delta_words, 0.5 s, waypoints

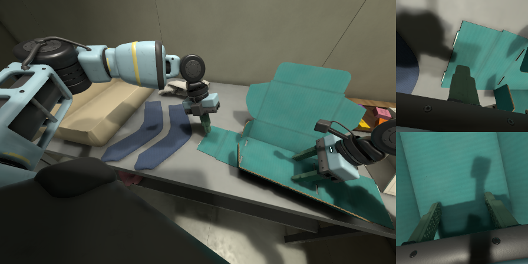R 309 373 199, -35 92 18, 46 0 89, 69. L 36 345 340, 26 94 -23, 89 -33 -32, 0. Base. Head 30 47. Camera 1190, 0 73 68, 100 0 0

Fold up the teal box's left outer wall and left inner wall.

R right 1 down 14 near 1 tipnear 1 open 1 L left 23 down 8 away 13 tipaway 14 cw 5 tipleft 15 open 1 B500500500
